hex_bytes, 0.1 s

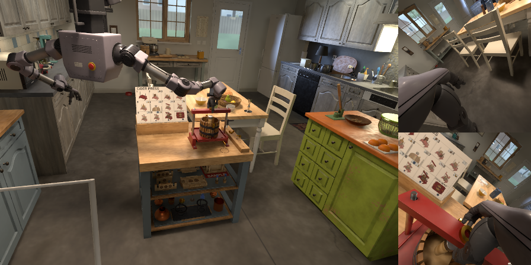R 138 631 1725, 0 100 -1, -26 1 96, 56, tips 15 11 124, 24 83 125, 5 82 125, -11 41 63, -27 38 57. L -984 702 1896, 0 100 0, -26 0 -97, 96, tips 15 12 123, 26 -105 124, 5 -106 125, -16 -106 122, -40 -102 103. Base. Camera 1653, 3 43 90, 100 -7 0

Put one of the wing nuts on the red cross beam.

8008008008008008006DE8008008008027F1800800800800800800800800800800800800800800800800000800800800800800800800800800800800800800800800800800800
